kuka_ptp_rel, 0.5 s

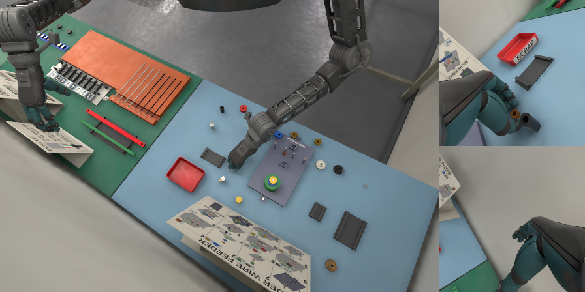R joints -30 59 47 129 66 -80 14, 405 -467 411, 0 0 -100, 100 0 0, 96, tips 15 -12 123, 21 106 124, 4 106 125, -13 107 122. L joints 17 29 -63 93 22 -40 10, 399 25 15, 0 1 -100, -65 76 0, 24, tips 15 -28 124, 23 -66 125, 6 -67 125, -10 -40 66. Torso joints 525. Base. Camera 751 64 974, -40 -12 -91, -6 99 -10

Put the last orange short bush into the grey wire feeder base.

R: PTP_REL {A1 -0.04, A2 -0.06, A3 0.00, A4 0.05, A5 -0.03, A6 -0.01, A7 0.00}
L: PTP_REL {A1 -0.05, A2 0.04, A3 0.00, A4 0.03, A5 -0.02, A6 0.02, A7 0.01}
L: GRIP(9.7)
L: SET_thumb({thumb_x 0.2, thumb_y -6.3, thumb_z 0.4})
L: SET_index({index_x 0.0, index_y 10.2, index_z 0.2})
L: SET_middle({middle_x 0.0, middle_y 9.1, middle_z 0.5})
